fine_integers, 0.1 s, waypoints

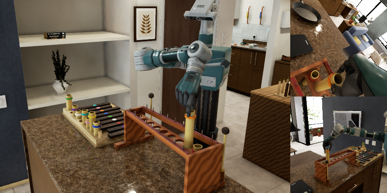R 620 131 296, 1 -1 -100, 100 2 1, 14, tips 15 27 124, 16 69 125, 6 45 63, -10 42 56, -22 41 51. Base. Camera 1519 431 663, -83 -45 -32, -48 88 1
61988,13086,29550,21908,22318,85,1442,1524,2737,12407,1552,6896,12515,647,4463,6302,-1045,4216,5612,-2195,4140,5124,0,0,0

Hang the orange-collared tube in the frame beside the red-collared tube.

61991,13095,28548,21980,22192,205,99,1617,3939,12121,1699,5663,12228,648,4471,6304,-1067,4241,5582,-2126,4052,5184,-22,19,1
